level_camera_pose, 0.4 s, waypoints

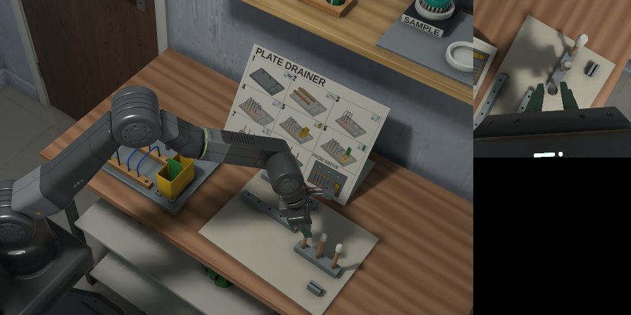R 233 1303 852, 35 94 -3, -7 0 -100, 29. Base. Camera 1429, 3 77 64, 100 -4 0
R558826463535594497493500400029 B500500500

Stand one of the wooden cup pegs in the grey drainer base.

R558826463535594498494500400000
